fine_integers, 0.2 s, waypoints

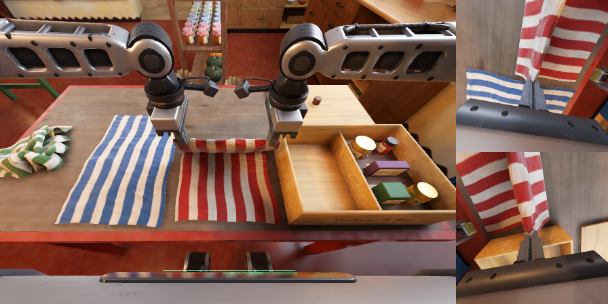R 383 -109 929, 1 0 -100, 100 0 1, 2. L 389 116 928, 0 0 -100, -100 0 0, 2. Base. Head 0 54. Camera 113 0 1256, 58 0 -81, 0 -100 0
38280,-10944,92945,22204,22165,103,239,38855,11624,92842,22207,-22211,29,232,0,0,0,4,9482

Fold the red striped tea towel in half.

32280,-10946,87945,22222,22171,27,263,32855,11621,87842,22259,-22164,43,313,75,1,-1,7,9464
